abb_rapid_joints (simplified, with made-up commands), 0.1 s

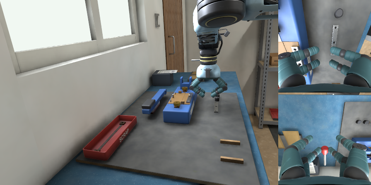R joints 124 36 -127 101 -66 70 128, 483 -162 164, 0 0 -100, -24 97 0, 57, tips 19 -37 131, 19 37 131, -19 16 131, -19 -16 131. L joints 97 40 -112 116 -94 72 -91, 407 124 58, 0 0 -100, -97 -23 0, 22, tips 18 19 109, 19 -19 109, -19 -19 109, -19 19 109. Torso joints 683. Base. Camera 195 865 336, 56 -77 -30, -82 -56 -10
T_ROB_R: MoveAbsJ [123.6,36.2,-127.4,101.4,-65.9,70.3,128.4], v10, fine, tool0;
T_ROB_R: g_MoveTo 57.3;
T_ROB_R: Set_thumb [18.6,-36.9,130.9];
T_ROB_R: Set_index [18.6,36.6,130.8];
T_ROB_R: Set_middle [-18.6,16.0,130.7];
T_ROB_R: Set_ring [-18.6,-15.7,130.7];
T_ROB_L: MoveAbsJ [97.1,39.8,-112.4,115.7,-93.6,71.8,-90.9], v10, fine, tool0;
T_ROB_L: g_MoveTo 21.8;
T_ROB_L: Set_thumb [18.5,19.0,109.1];
T_ROB_L: Set_index [18.6,-19.0,109.3];
T_ROB_L: Set_middle [-18.6,-19.0,109.2];
T_ROB_L: Set_ring [-18.6,18.8,108.9];
Set_torso [683.4];
Set_base [0.0,0.0,0.0];

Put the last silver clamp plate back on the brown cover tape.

T_ROB_R: g_MoveTo 57.7;
T_ROB_R: Set_thumb [18.6,-37.0,130.9];
T_ROB_R: Set_index [18.6,36.9,130.8];
T_ROB_R: Set_middle [-18.6,-1.0,124.1];
T_ROB_R: Set_ring [-18.6,1.3,123.5];
T_ROB_L: MoveAbsJ [93.6,36.6,-114.2,118.0,-98.5,69.3,-84.1], v300, fine, tool0;
T_ROB_L: Set_index [18.6,-19.1,109.2];
T_ROB_L: Set_middle [-18.6,-19.1,109.1];
T_ROB_L: Set_ring [-18.6,18.8,108.8];
Set_base [0.1,0.2,0.0];
